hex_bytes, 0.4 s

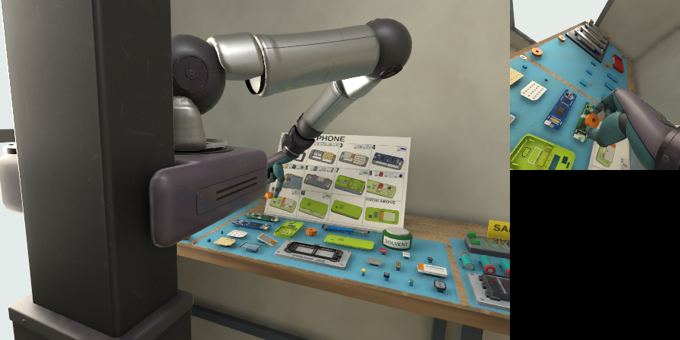R 49 235 959, 0 100 0, -88 0 48, 12, tips 15 29 124, 16 67 125, 6 45 63, -10 43 56, -22 41 51. Base. Camera 1130, 0 17 99, 100 -2 0

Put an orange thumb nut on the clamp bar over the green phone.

76DC9F8058107F1649FFF800800800800800800800800800800800800800800800800800800
